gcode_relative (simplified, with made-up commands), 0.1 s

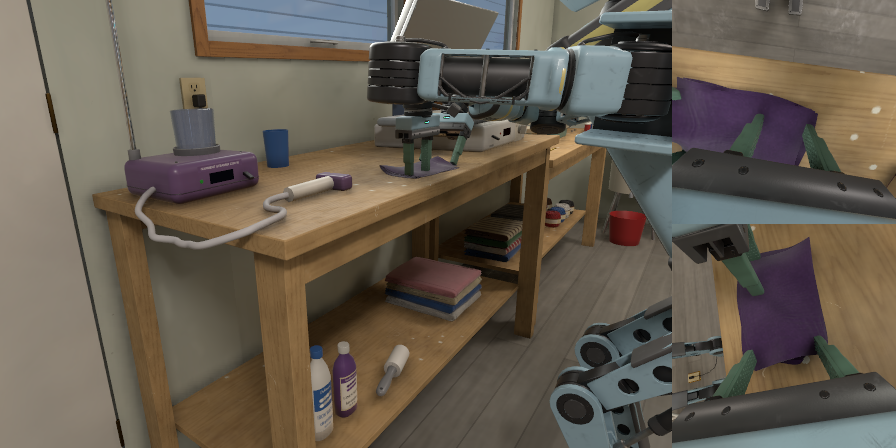R 525 -49 880, 3 55 -83, 100 -5 0, 81. L 509 88 878, 0 0 -100, 11 99 0, 55. Camera -20 1035 1064, 61 -74 -28, -78 -63 -4

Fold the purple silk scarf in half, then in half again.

G4 P0
